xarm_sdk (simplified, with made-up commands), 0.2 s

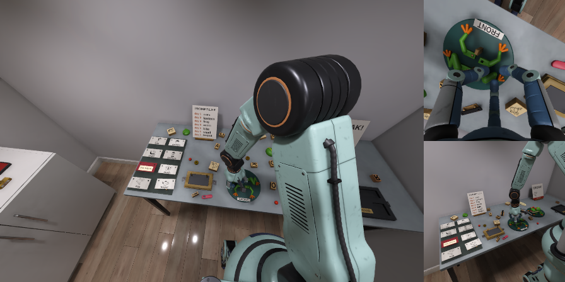R 324 129 67, -4 -17 -98, 10 98 -17, 22, tips 0 -19 146, 16 9 145, -17 10 145. Base. Camera 42 218 768, 61 7 -79, 11 -99 0
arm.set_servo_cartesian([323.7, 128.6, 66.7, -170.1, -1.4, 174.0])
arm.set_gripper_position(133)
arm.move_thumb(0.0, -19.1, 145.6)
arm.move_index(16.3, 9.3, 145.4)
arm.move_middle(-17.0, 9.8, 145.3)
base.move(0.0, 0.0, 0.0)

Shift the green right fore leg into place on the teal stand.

arm.set_servo_cartesian([312.9, 132.7, 61.8, -166.9, -2.3, 175.4])
arm.set_gripper_position(158)
arm.move_thumb(0.0, -21.4, 146.5)
arm.move_index(18.4, 10.5, 146.3)
arm.move_middle(-18.2, 11.0, 146.2)
